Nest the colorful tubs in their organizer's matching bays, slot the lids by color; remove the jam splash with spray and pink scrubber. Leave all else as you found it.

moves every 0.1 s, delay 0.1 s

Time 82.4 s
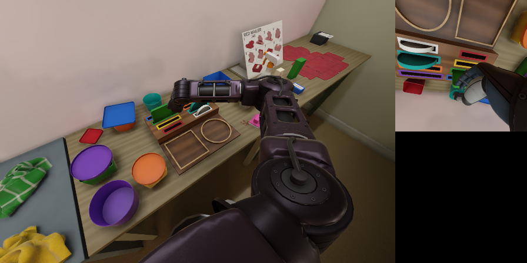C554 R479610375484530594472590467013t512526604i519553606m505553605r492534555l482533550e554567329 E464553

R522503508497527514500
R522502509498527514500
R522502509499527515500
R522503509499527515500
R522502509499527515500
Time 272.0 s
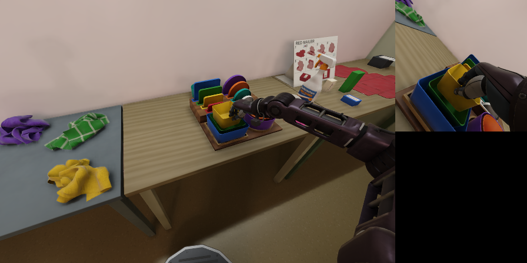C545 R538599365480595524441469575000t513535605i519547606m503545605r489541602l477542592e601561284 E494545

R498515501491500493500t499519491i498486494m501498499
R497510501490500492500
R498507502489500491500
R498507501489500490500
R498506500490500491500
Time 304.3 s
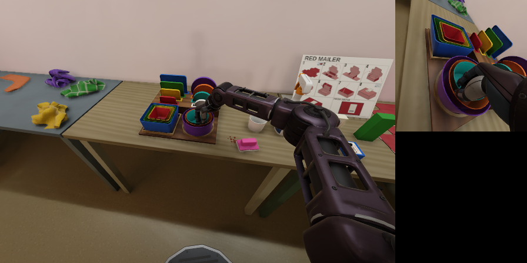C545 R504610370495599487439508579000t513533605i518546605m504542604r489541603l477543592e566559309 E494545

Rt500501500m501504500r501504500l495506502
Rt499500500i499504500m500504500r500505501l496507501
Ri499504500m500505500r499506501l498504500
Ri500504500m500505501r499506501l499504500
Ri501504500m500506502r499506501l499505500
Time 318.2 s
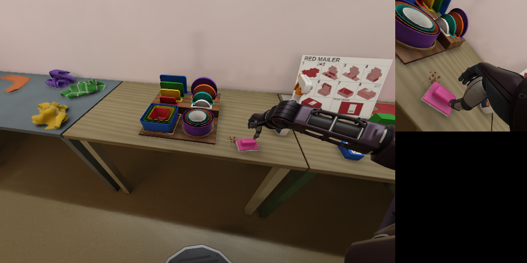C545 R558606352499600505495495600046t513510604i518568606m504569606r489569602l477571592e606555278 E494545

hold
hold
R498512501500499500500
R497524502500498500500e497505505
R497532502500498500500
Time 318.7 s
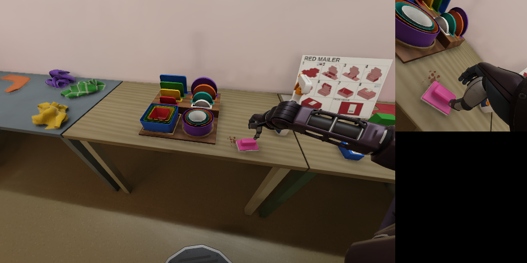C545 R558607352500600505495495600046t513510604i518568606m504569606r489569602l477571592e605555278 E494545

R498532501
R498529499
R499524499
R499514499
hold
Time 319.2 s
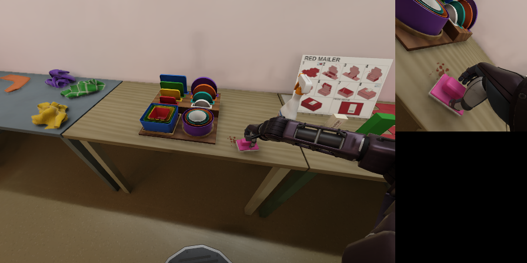C545 R557621353500600505493495600046t513510604i518568606m504569606r489569602l477571592e604559280 E494545

hold
hold
R499500500t500505500i500495500m500494500r500495500l500496500
hold
Rt500505500i500495500m500494500r500495500l500496500
Rt500504500i500494500m500494500r500495500l500496500
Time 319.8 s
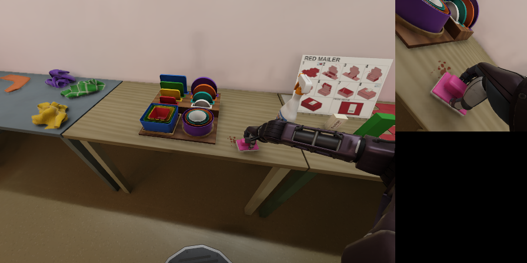C545 R557623353500600505493495600039t513512604i518565606m504564606r489565602l477568592e604560280 E494545

Rt500504500i500494500m500494500r500495500
Rt500504500i500494500m500494500r500495500l500496500
Rt500504500i500494500m500494500r500495500l499497500
Rt500504500i500494500m500499499r500495500l499496500
Rt500504500i500493500r500495500l500496500
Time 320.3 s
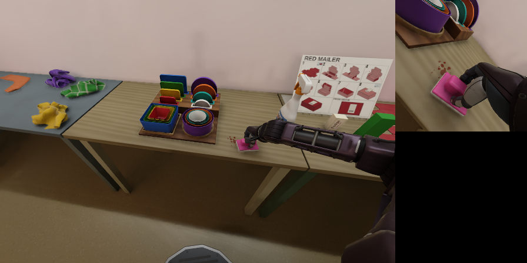C545 R557623353500600505493495600026t513517604i518557606m504556606r489558602l477562592e604560280 E494545

Rt500505500i500499499r500495500l500495500
Rt500506499i500495499m500498500r500493500l500490500
Rt501517496i499490497m500494499r500497499
R500500499t502527490i499484494m500492497r501495498
Rt503530488i499483493m500493497r501495498
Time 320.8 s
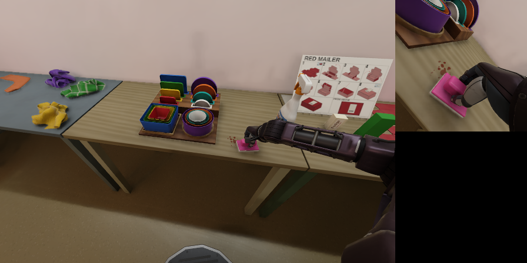C545 R557623353500600505493495600022t513519605i518554606m504554605r489553603l476552592e604560280 E494545

Rt502531488i500482493m500492497r501496499l501497499
Rt502530489i500481493
Rt501529489
Rm500493498l501499500
hold
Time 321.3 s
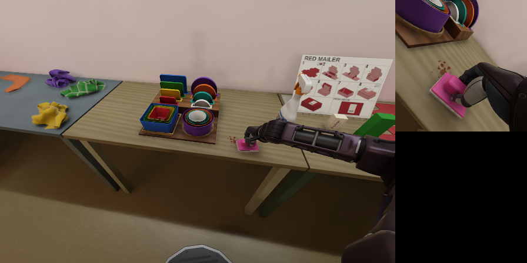C545 R557623353500600505493495600020t514520605i519553606m503553605r490552602l477550592e604560280 E494545

R499498500
R501490502
R504481507
R512482519t500530488
R520489530
R524495536
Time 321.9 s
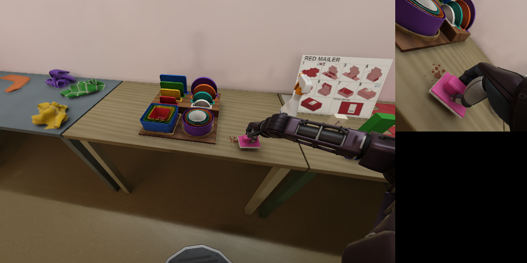C545 R559618356500600505493495600020t514520605i519553606m503553605r490552602l477551592e604558281 E494545

R524498534e490495514
R519498527e490497513
R514498520
R507499510
hold
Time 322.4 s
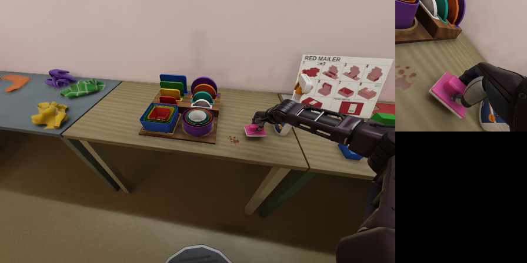C545 R570617371500600505493495600020t514520605i519553606m503553605r490552602l477551592e599557286 E494545

hold
Rt499530488m501493497l502498499
hold
R499503499
R499509499t499530488l501500500
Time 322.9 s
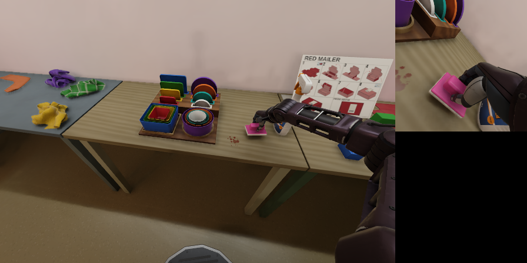C545 R570617372500600505493495600020t514520605i519553606m504553605r490552602l477551592e599557287 E494545

R499513499
R499513499
R499510498
hold
hold
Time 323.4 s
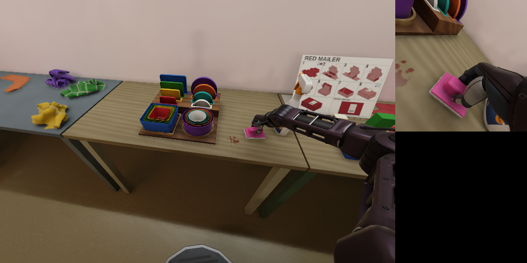C545 R570623372500600505493495600020t513520605i519553606m504553605r490552602l477552592e598560287 E494545

hold
Rt499516496i498491497m500497499r500498499l500499500
Rt501500500i500499500m500499500r500499500l500499500
Rt500498500i500502500m500502500r500502500l500502500
Rt500497500i501504500m500504500r500505500l501503500
Rt499492499i500512499m500510500r500512500l501514500
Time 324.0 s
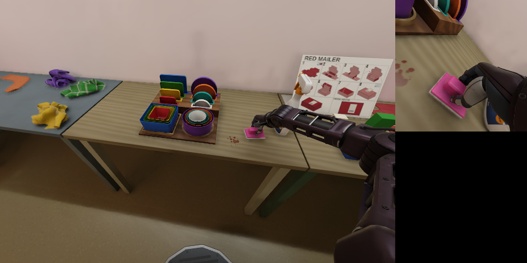C545 R570623372500600505493495600023t514517605i519554606m504553605r490553603l477552592e598560287 E494545

Ri500513499m500511500r500512500l499514500
Rt499497500i499508500l500511499
Rm499504500l500505499
Rt500502500
hold
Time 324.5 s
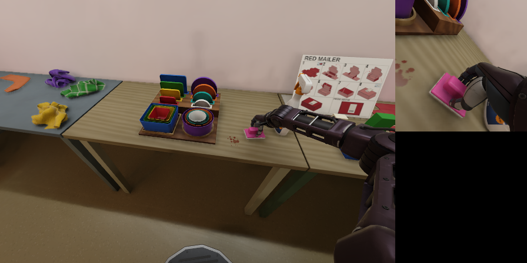C545 R570623372500600505493495600042t513511604i518566606m504566605r490566602l477568592e598560287 E494545

R499494499t500501500
R499483499
R499473500
R500466499
R500464499502501502500
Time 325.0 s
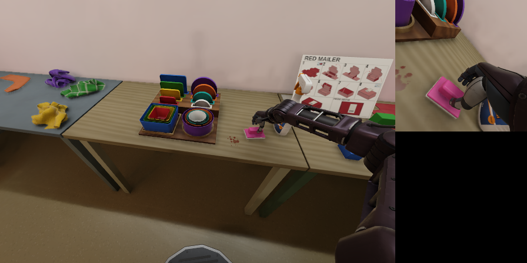C545 R570616372500600505493495600040t513513604i518566606m503566605r490566602l477568591e599558287 E494545

R500461499504501504500
R500456498507502508500e510487486
R500449498510502512500
R501444497511502515500
R502440497512502518500
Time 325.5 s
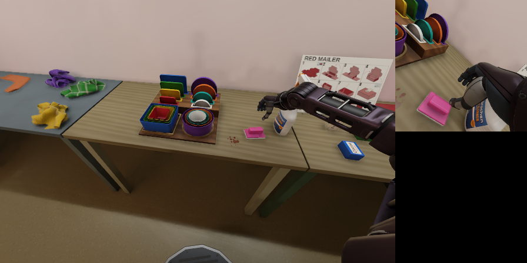C545 R570594372488598516498483599040t513513604i518566606m503566605r490566602l477568591e603552281 E494545

R502440498511501519500
R502440498511500520500
R501442498510500521500
R501446498508499521500
R501452499507498519500
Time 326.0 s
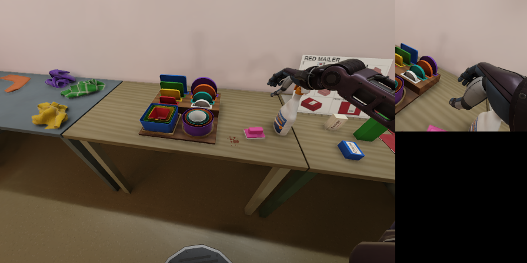C545 R571565372457584533507467594040t513513604i518566606m503566605r490566602l477568591e608550273 E494545

R501461500505498515500e500494499
R500474500503499510500
R499486499502499505500
hold
R499500499500500500500
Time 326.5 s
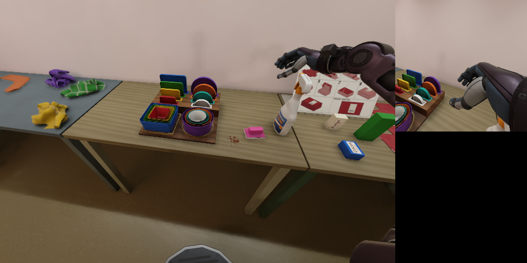C545 R571550372441572537512463592040t513513604i518566606m503566605r490566602l477568591e608547272 E494545

hold
hold
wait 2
B500498500
B499491500
B498481500
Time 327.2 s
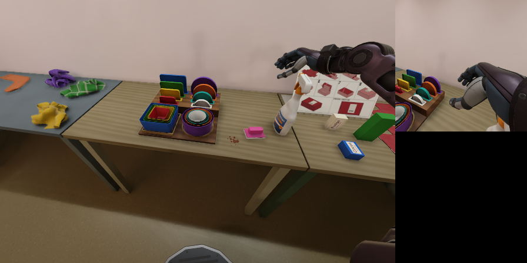C545 R571550372441572537512463592040t513513604i518566606m503566605r490566602l477568591e609547272 E494545

B497472500
B497463500
B496456500
B495451499
B495447499
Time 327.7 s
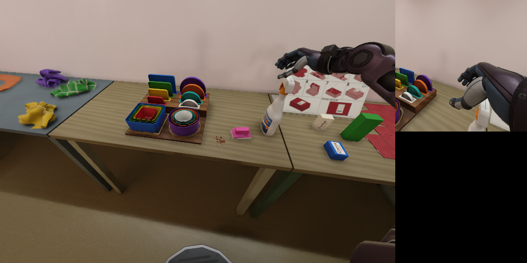C545 R571550372441572537512463592040t513513604i518566606m503566605r490566602l477568591e606547272 E494545

B495443500
B494442500
B494444500
B495447500
B496452500
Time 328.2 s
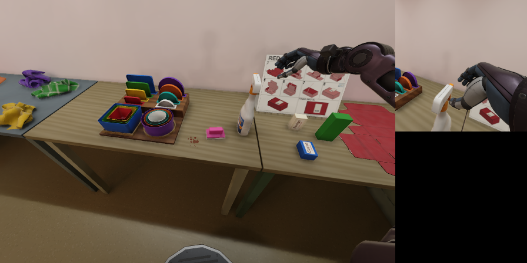C545 R571550372441572537512463592040t513513604i518566606m503566605r490566602l477568591e605547272 E494545

B496458499
B496464500
B497473500
B499482500
B500492500
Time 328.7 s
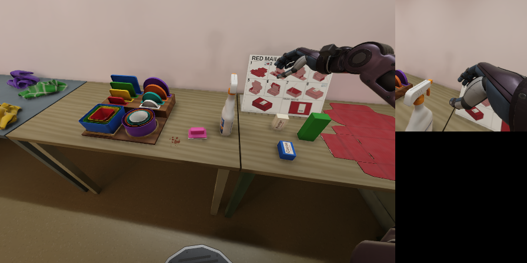C545 R570550372441572537512463592040t513513604i518566606m503566605r490566602l477568591e606547272 E494545

hold
hold
hold
hold
hold
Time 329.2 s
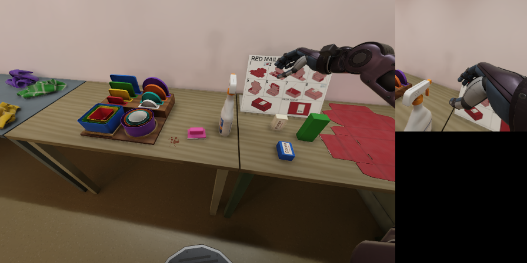C545 R571550372441572537512463592040t513513604i518566606m503566605r490566602l477568591e609547272 E494545

hold
hold
R494506501501499505500t500491500i499509500m500510500r500509500l500509500
R490514504502497512500t500479499i499520499m500521500r500520500l499517496
R485523507503496518500t500478499i500519499m500521500r500522500l500516494
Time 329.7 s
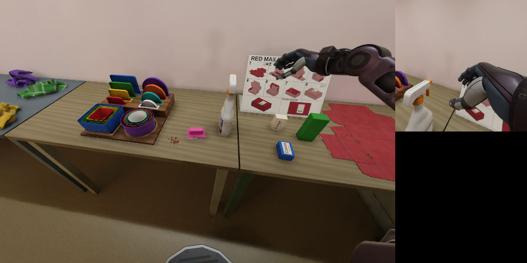C545 R570552372438569536512463592050t513508605i518571606m503571605r490571603l477574592e609548272 E494545

R482528510504494523500m500514500r500514499l500508496
R479532512503493526500i500506499l500505497
R479533513501492528500
R478533513500490528500e478556521
R478533512500489528500e470561522
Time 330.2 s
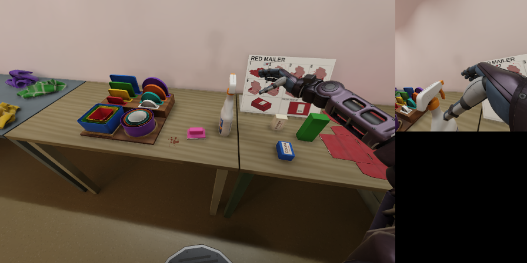C545 R560565378412537529516466592080t513489603i518589604m503589606r490590602l477585587e606561277 E494545

R482531510499490525500e467554520
R484526508498491521500e467541518
R487519505498493515500e472529515
R490512503499495510500
R494506501499497505500
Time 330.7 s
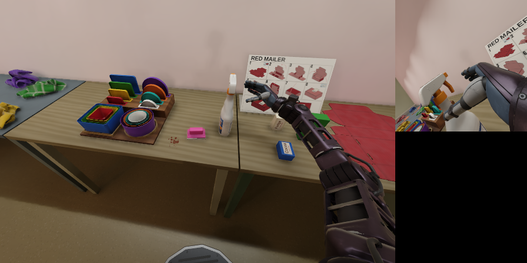C545 R552577382401503514513473595080t513489603i518589604m503589606r490590602l477585587e591584287 E494545

hold
hold
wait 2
Rt500503501i501507497m500509498r500495500l500496502
Rr500487502l497494503
Rr499484502l496493503
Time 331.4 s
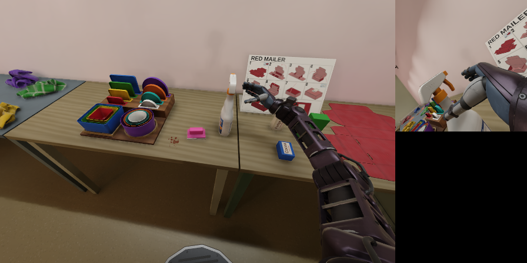C545 R551578382401501513512474596080t513490603i518591604m503591605r490588602l477584588e588586288 E494545

Rr499484501l497496502
Rr500484500
Rr501484498
Rr501488498l500499500
Rl500499500
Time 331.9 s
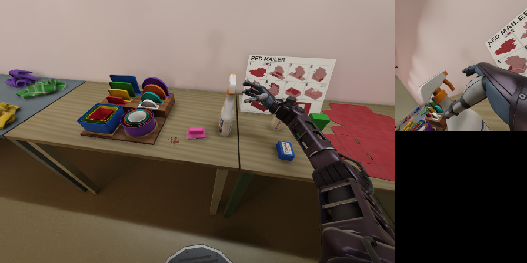C545 R551578382401501513512474596080t513492604i519596601m503598604r489563603l474576591e588586288 E494545

Rl500498500
Rl501496501
Rl501495501
Rl501495501
Rl501497500
